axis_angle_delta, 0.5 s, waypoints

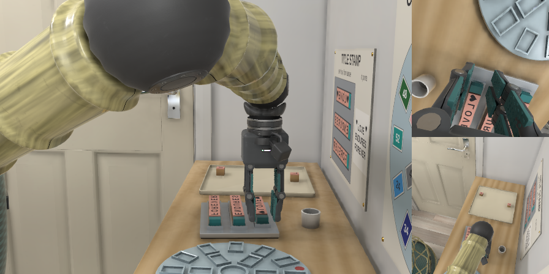R 624 -312 857, 1 0 -100, -89 46 0, 32. Camera 147 -1005 1150, 45 87 -18, 89 -46 -1

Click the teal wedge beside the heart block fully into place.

position: -7.6 3.6 9.0; rotation: -0.12 -0.27 0.96 23.9; gripper: 5.5
